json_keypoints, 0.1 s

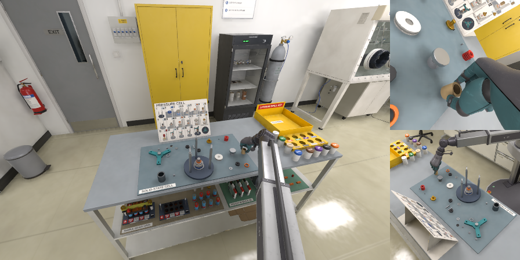R 830 -127 52, 11 -14 -98, 78 63 0, 2, tips 16 41 121, 15 81 123, 6 34 81, -8 29 69, -16 30 60. Base. Camera 43 175 757, 82 4 -57, 5 -100 0
{"arm": {"points": [816.2, -110.3, 170.2, 821.4, -134.3, 52.2, 838.2, -120.7, 52.2], "thumb": [15.5, 40.7, 121.4], "index": [15.1, 80.7, 123.1], "middle": [6.4, 34.1, 80.5], "ring": [-8.0, 28.7, 69.2], "little": [-16.2, 30.4, 59.7]}, "base": [0.0, 0.0, 0.000]}

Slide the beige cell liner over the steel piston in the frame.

{"arm": {"points": [806.6, -88.7, 203.0, 812.6, -112.2, 85.1, 828.2, -99.6, 85.1], "thumb": [16.6, 55.7, 115.2], "index": [16.1, 67.7, 122.8], "middle": [6.4, 33.2, 77.3], "ring": [-8.0, 27.7, 65.2], "little": [-16.2, 30.4, 57.7]}}
